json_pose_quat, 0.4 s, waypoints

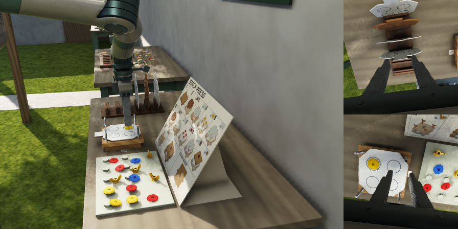R 515 12 115, 1 1 -100, 0 -100 -1, 39. L 540 396 227, 9 0 -100, 0 -100 0, 52. Base. Camera 451 -1146 596, 19 91 -37, 98 -21 -2
{"right": {"position": [0.515, 0.012, 0.115], "rotation": [0.003, -1.000, 0.000, -0.004], "gripper": 0.039}, "left": {"position": [0.540, 0.396, 0.227], "rotation": [0.002, 0.999, 0.000, 0.043], "gripper": 0.052}, "base": [0.000, 0.000, 0.000]}

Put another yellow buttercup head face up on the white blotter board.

{"right": {"position": [0.503, -0.161, 0.095], "rotation": [0.002, -1.000, 0.000, -0.002]}, "left": {"position": [0.540, 0.397, 0.227], "gripper": 0.051}}
